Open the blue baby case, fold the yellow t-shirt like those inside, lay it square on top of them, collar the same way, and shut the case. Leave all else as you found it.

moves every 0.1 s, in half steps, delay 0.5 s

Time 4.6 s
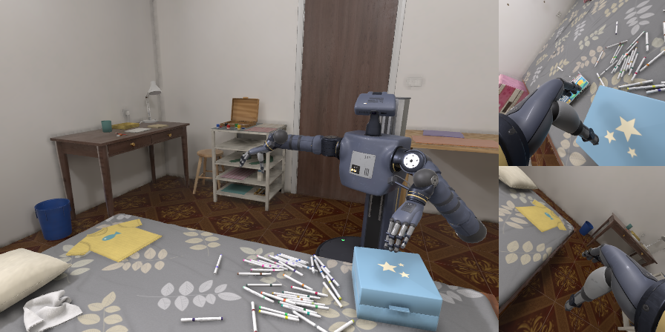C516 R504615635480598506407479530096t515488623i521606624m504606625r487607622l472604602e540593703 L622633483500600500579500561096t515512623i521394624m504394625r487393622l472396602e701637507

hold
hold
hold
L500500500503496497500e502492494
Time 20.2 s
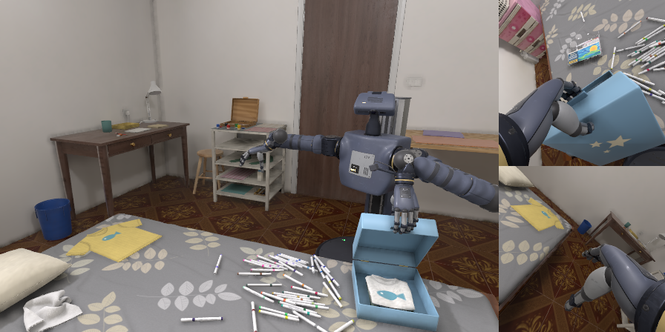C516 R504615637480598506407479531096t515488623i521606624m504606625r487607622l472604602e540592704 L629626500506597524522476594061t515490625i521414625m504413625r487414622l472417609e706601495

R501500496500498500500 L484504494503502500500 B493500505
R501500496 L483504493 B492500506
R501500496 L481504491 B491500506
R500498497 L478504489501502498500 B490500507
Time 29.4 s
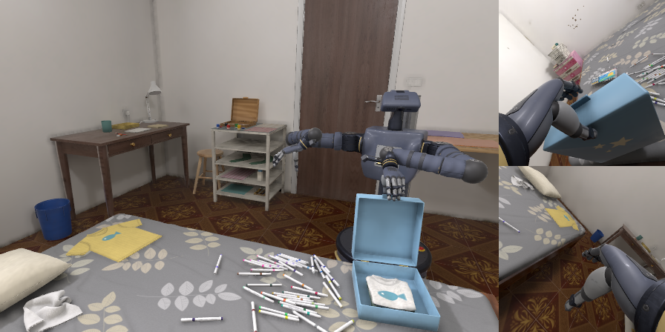C516 R548615638479598501402479507096t515488623i521606624m504606625r487607622l472604602e567593712 L641620544491592462521539590085t516503624i521403626m504403625r487404622l472403606e717590538

L502502510497500500500e496480502
L502502513496500502500t500504500i500497500m500496500r500497500l500498499e490478505
L504504514496500502500e490478505
L504504514496500502500t500503499i500497499m501496500r500497500l500497499e489476506
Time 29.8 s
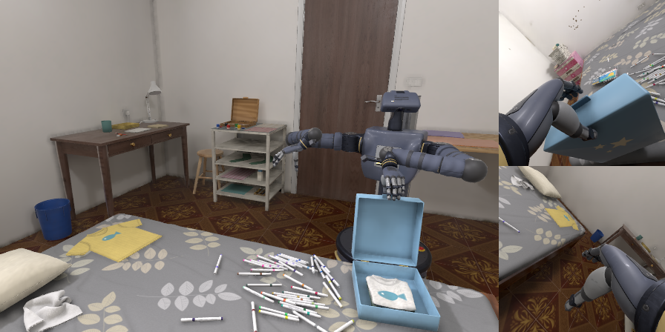C516 R548615638479598501402479507096t515488623i521606624m504606625r487607622l472604602e567593712 L641620544491592462521539590085t515504624i521403626m504404625r487403622l472402606e716589538

L504504514496500502500e489474506
L504504514497500500500t501503499i500497499m500497500r500496500l500497499e488474508
L504504514496500499500t500501500e490474505
L504504514494500500500e485478508
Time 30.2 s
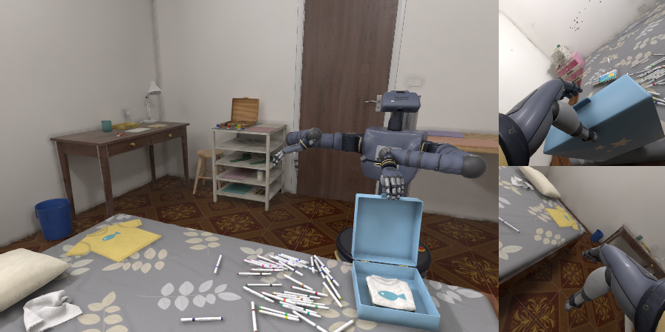C516 R548615638479598501402479507096t515488623i521606624m504606625r487607622l472604602e567593712 L642621547490591459521542589095t515509624i521399625m503399625r487399622l472400604e715585539

L504502511t500501500i500498500m500498500r500498500l500498499e488482508
L503502508t500501500e492486506
L500502506499500502500e493490505
L500502506e493492505
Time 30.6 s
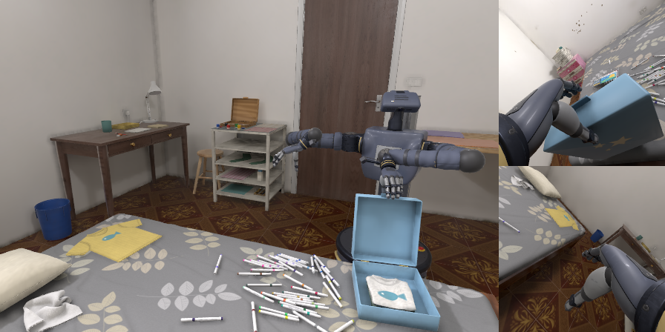C516 R548615638479598501402479507096t515488623i521606624m504606625r487607622l472604602e567593712 L642622550490590457521545587096t515512623i521396624m504396625r487395622l472397603e713579540

Le497494503
hold
hold
hold
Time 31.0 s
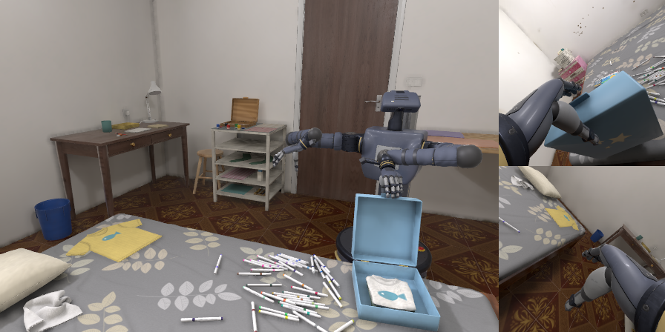C516 R548615638479598501402479507096t515488623i521606624m504606625r487607622l472604602e567593712 L643622551489588455520547586096t515512623i521394624m504394625r487393622l472395602e711576541

hold
hold
hold
hold
hold
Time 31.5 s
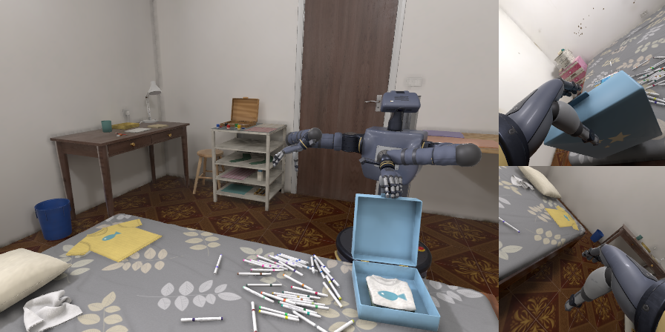C516 R548615638479598501402479507096t515488623i521606624m504606625r487607622l472604602e567593712 L643622552489588454520547586096t515513623i521394624m504394625r487393622l472395602e710575542

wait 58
R501500498t500501500i500499500m500499500r500499500
R505500491500496500500l500499500 L500492503498500499500
R510498480500490500500t500503501i500498501m500497500r500497500l500498501 L503480505e496478507
R518496465500484500500t500502501 L502468507497500500500e501462508
R522494453499478502500t500505501i500495501m500496500r500497500l500499501 L502458507496502502500t500499500i500501500m500501500r500501500l500501500e505452512
R527496442499474502500t500507501m500499500r500496500l500497502 L502450504e512440516
R530494436499470502500t500516503i500491502m500497501r500494500l500495503 L501442498497504500500t500497501i500503501m500503500r500504500l500502501e523426523
R530494433499468502500t500503500i500497500m500495500l500497501 L501434487500508500500l500503502e543420524
R530494433500468500500t500501499i500497499r500495500l500496502 L501434477504510498500t500495501i500505501m500504500l500502501e560428523
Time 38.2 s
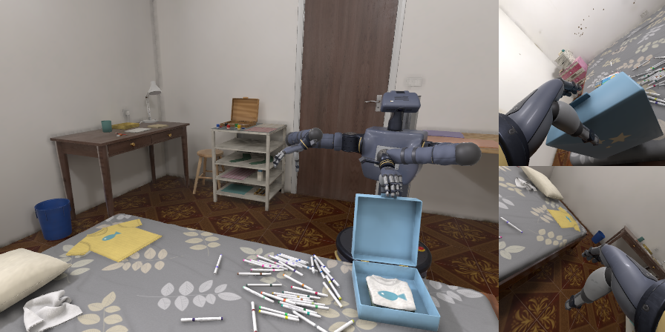C516 R549615635479598500402479502096t515490624i521604625m504604625r488604622l472603603e566593709 L643619553490588454520547586096t515513623i521394624m504394625r487393622l472395602e710571543

R532494433500470500500i500500499m500496500r500496500l500498501 L501448469507512498500t500493502m500501500r500503500l500502501e562458512
R532494433499470502500t500501499i500497499m500495500r500495500l500496502 L499468465507514498500t500492502i500504501r500506500l500504502
R531494431499468502500t500504500i500495500m500495500r500496500 L496486462507516498500t500495500i500505500m500505500r500504500l500501501
R531494431499468502500t500505500i500495500m500495500r500495500l501496502 L493496462508520497500t500494499m500510500r500507500l500507503
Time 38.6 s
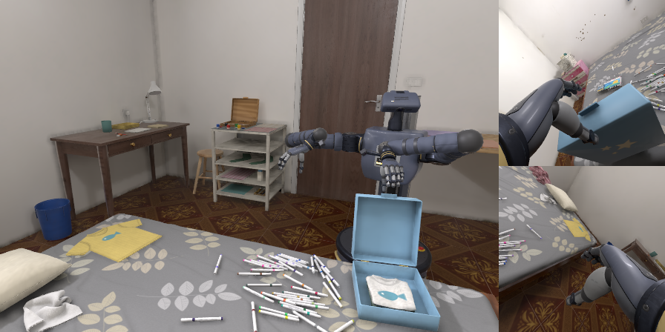C516 R555614622479598495404478483082t515501626i521596626m504601626r488599622l472599605e564593701 L643608553488587452522550584096t515511623i521396625m504396625r487396622l472397603e715556547

R530494433499470502500t500505500i500495500m500495500r500495500l501496502 L493500459510522495500t500498499i500500499m500501500r500503500l500503502
R530494433499470502500t500504500i500495500m500495500r500495500 L493500457508522497500t500498500i500502500m500501500r500506500l500505502
R531494431499468502500t500504500i500495500m500495500r500495500l500496501 L490502454508522497500t500498500i500503500m500504500r500502500l500507502
R531494434499468502500t500504500i500494500m500495500r500495500l500496500e503496463 L487504454510522495500t500492500i500512500m500512500r500508500l500510502e535518493
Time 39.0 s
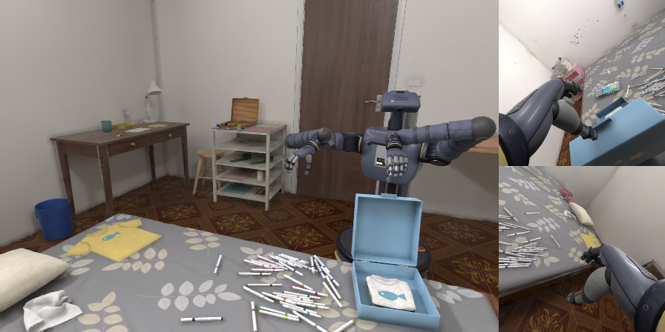C516 R562613607480597491411478461078t515501624i521593625m504594625r488593622l472595607e564593692 L643599546485589457531545584088t515503626i521401626m504398625r487401622l472401605e728552547

R527494442499472502500t500504500m500495500r500496500l499498500e502492467 L487502454507520495500t500490500i500511500m500512500r500510500
R524494449497476500500t500504500i500496500m500495500r500496500l499501499 L489502458505516497500t500499500i499500500m500501500r500505500l500500501
R519496461498482499500t500501500i500499500m500499500l499502498 L491502468507512498500t500495500i500501500m500501500r500505500l500501500
R511498472500488500500t500513499i500493499m500497499l499500498 L493502478504510498500t500498500i500504500m500505500r500504500l501504500
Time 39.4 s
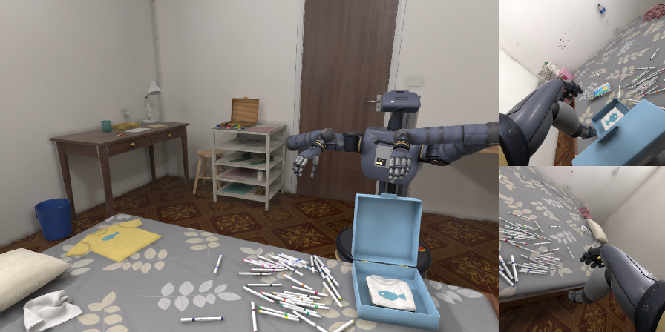C516 R569611592481597486422477441066t515506624i521587625m504588625r488587622l473589609e564593683 L641599538482592466546538580080t515499625i521405626m504403625r487407622l472406607e738557544

R506498487499494502500t500502500i500499500m500498500l499504499 Lt500498500i500504500m500505500l500504500
Rt500510499i500495500m500496500l500500499 L500500497t500497500i500504500m500505500l500501500
Rt500496500i500503500m500499500 Li500501500m500500499
Ri500502500l500499499 Lt500499500i500502500m500502500
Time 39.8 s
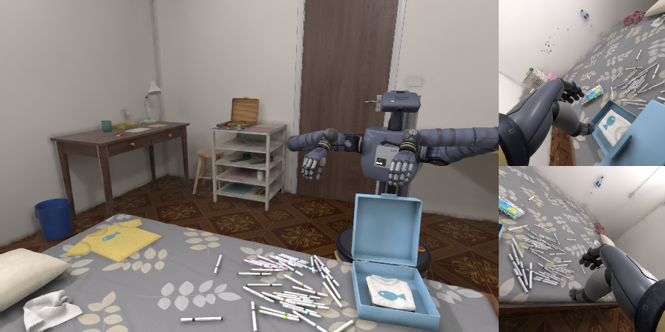C516 R575610580484597482436476427056t515511624i521581625m504582626r488582622l473583611e565593676 L638600528481595474557532575064t515492625i521413626m504413625r487415622l472412609e742560543

Rm500501500l500499500 Lt500499500
R500500500l500499500 B501500496
Lt500496499i500502500 B503500489
Lt500499500i500501500 B506500480
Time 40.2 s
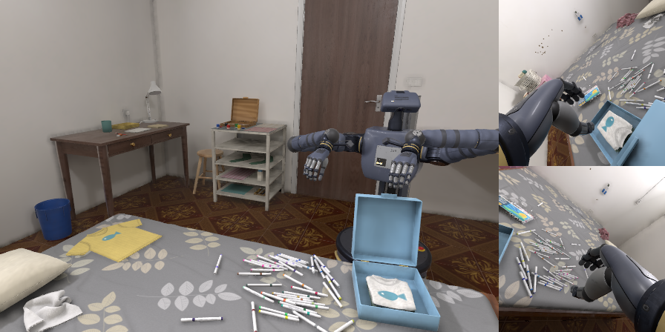C516 R576610577484597481439476425047t515517624i521578625m504580625r488581622l472586610e565593675 L638600526481595476560531574056t515489625i521417626m504418625r487419622l472417610e742561543

B508500472
R497502500 L497500500t500502500 B510500465
R497500503 B512500458
L499500502 B514499451
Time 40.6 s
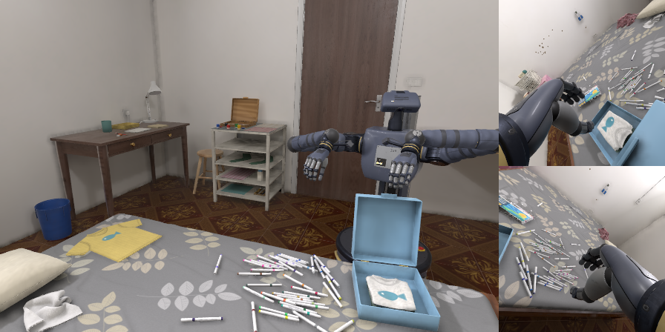C516 R575610578484597481438475425051t515514624i521580625m504580625r488581622l473583609e565593676 L637600527481595476561531573052t515487625i521419626m504420625r487419622l472417610e740561542

L499500502 B516499445
B518499440
L499500502 B519499434
B521499429
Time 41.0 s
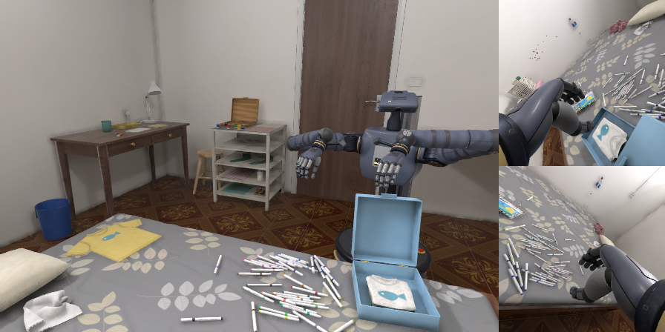C516 R565610586483597483432475431051t515514624i521580625m504580625r488581622l473583609e563593687 L622600530479595478567531568051t515486625i521420626m504420625r487419622l472417610e725561536

R500500503 B522498425
B523498421
B523498420
B524498419
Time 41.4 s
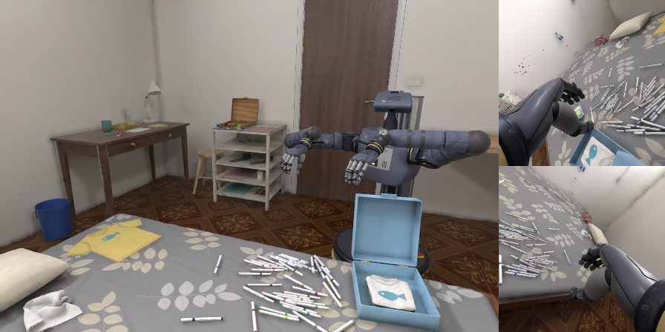C516 R548610606480597486421475444051t515514624i521580625m504580625r488581622l473583609e564593706 L594600541475595482577531555052t515487624i521420626m504420625r487419622l472417610e695561528

B524498417
R499500502 L499500502 B524498416
B524498417
B524498419
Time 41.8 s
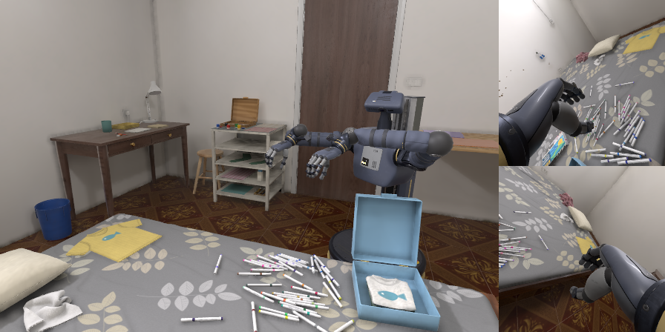C516 R531610636477597491410476463051t515514624i521580625m504580625r488581622l473583609e570593730 L561600562472595488588531536052t515487624i521420626m504420625r487419622l472417609e656561527

B524498421
B523498423
B521498427
B520498431
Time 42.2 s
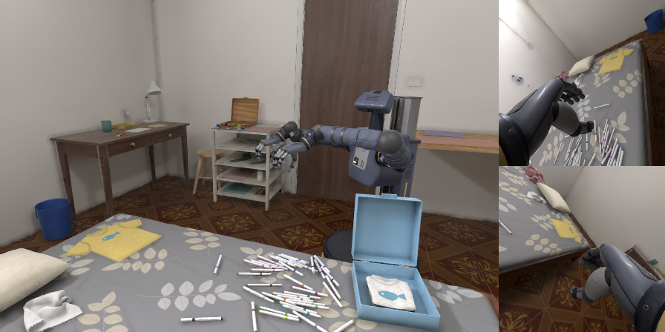C516 R521610672476597497404476487051t515514624i521580625m504580625r488581622l473583609e582593754 L531600593469595495594531513052t515487624i521420626m504420625r487419622l472417610e614561535

R501498498 B519498436
L501498498 B517499442
B515499448
B513499453
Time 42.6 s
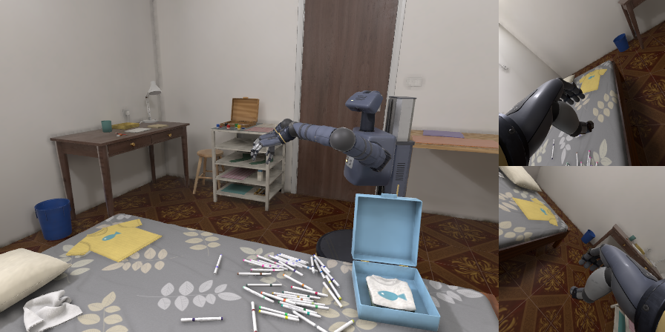C516 R519610708476597503404476510051t515514624i521580625m504580625r488581622l473583609e598593772 L511600628469595502595531490052t515487624i521420626m504420625r487419622l472417610e579561552

B512499460
R500500497 L500500497 B510499468
B507499475
B504499483
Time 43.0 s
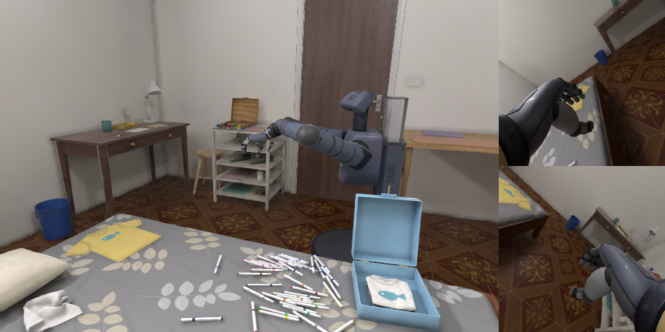C516 R524610735477597507407476528051t515514624i521580625m504580625r488581622l473583609e613593784 L501600659470595508591531473052t515487624i521420626m504420625r487419622l472417609e555561571

R500498497 B502499490
B502499496
L500500497 B505499499
B510499500
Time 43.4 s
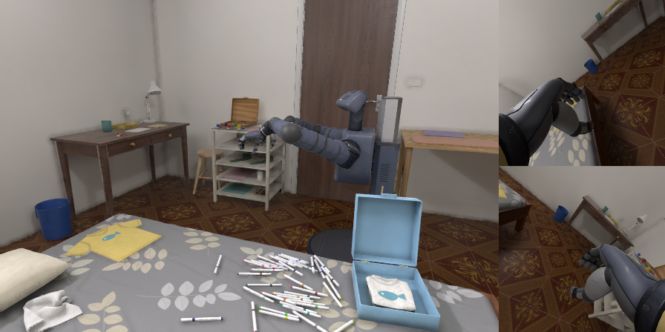C516 R530610751478597510411476538051t515514624i521580625m504580625r488581622l473583609e622593789 L498600678471595511587531463052t515487624i521420626m504420625r487419622l472417610e543561583

B516499501
B521499503
R499502502 B527500505
B532500506
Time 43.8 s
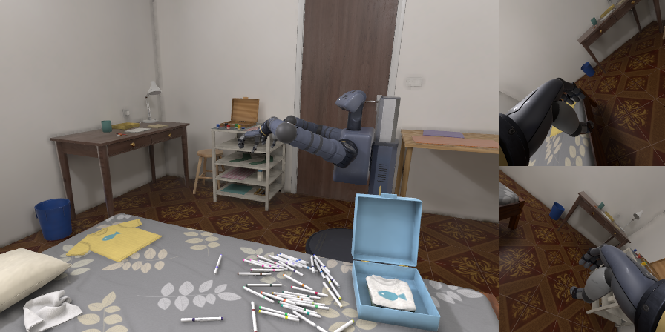C516 R531610754478597510412475540051t515514624i521580625m504580625r488581622l473583609e623593790 L498600682471595512586531461052t515487624i521420626m504420625r487419622l472417610e540561585

B537500505
B541500505
B546500505
B550500505
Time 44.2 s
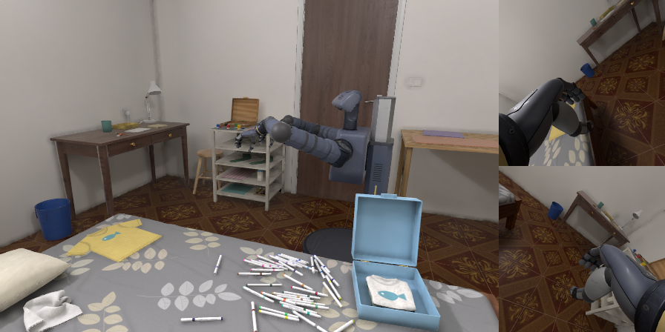C516 R525610759478597511412475541051t515514624i521580625m504580625r488581622l473583609e616593794 L491600686472595513586531460052t515487624i521420626m504420625r487419622l472417610e532561589

B554501505
B558501505
B562501503
B565501502
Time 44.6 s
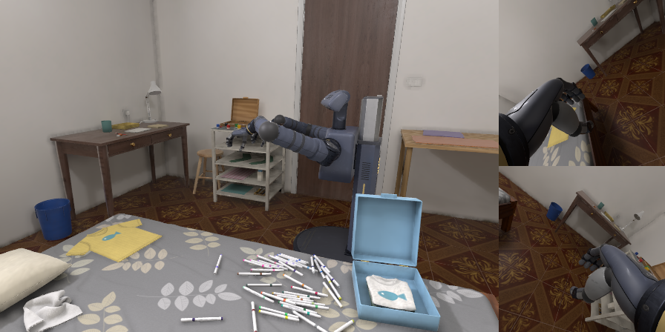C516 R512610764478597511412475541051t515514624i521580625m504580625r488581622l473583609e604593799 L479600692471595512586531460052t515487624i521420626m504420625r487419622l472417609e520561594

B567501502
B569501501
B571501500
B573501499
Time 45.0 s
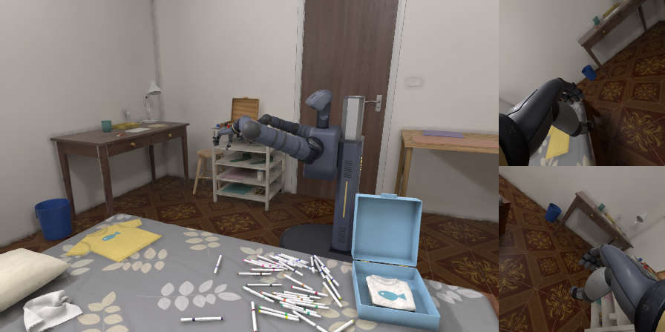C516 R487610774478597510412475540051t515514624i521580625m504580625r488581622l473583609e576593811 L454600702471595512586531460052t515487624i521420626m504420625r487419622l472417610e494561606

B574500499
B575500499
B575500500
B575500500
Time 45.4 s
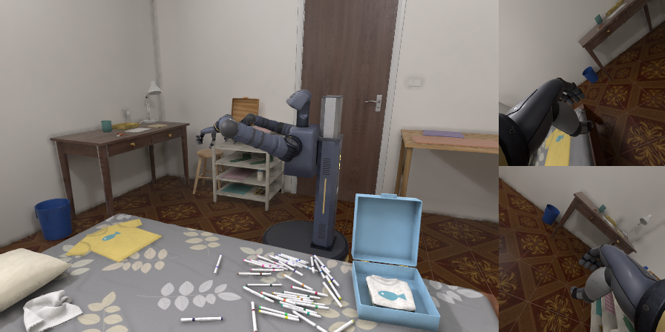C516 R460610786478597510412475540051t515514624i521580625m504580625r488581622l473583609e549593823 L428600713471595512587531461052t515487624i521420626m504420625r487419622l472417609e467561618

B575500500
B574500500
B572500500
B570500500
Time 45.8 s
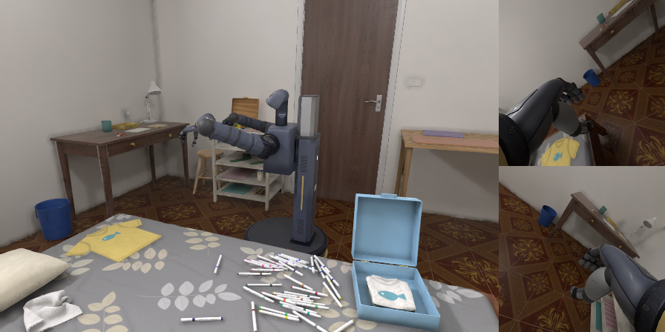C516 R431610799478597510412475540051t515514624i521580625m504580625r488581622l473583609e519593836 L398600726471595512587531461052t515487624i521420626m504420625r487419622l472417609e437561631

B569500500
B566500500
B563500500
B560501501
